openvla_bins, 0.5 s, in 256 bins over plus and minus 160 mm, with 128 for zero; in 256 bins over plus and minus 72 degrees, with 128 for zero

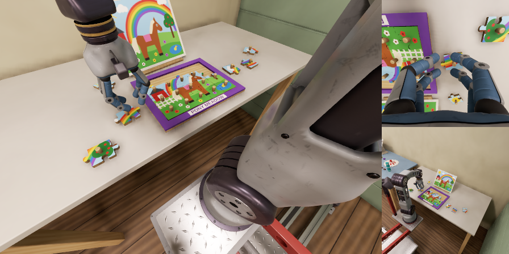R -160 -74 374, 1 59 80, -82 47 -34, 20, tips 18 -18 147, 18 18 147, -18 18 146, -18 -18 146. Base. Camera 328, 0 -61 -79

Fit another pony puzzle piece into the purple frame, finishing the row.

79 182 90 127 128 128 42 128 128 128 128 128 128 128 128 128 128 128 128 128 128 128
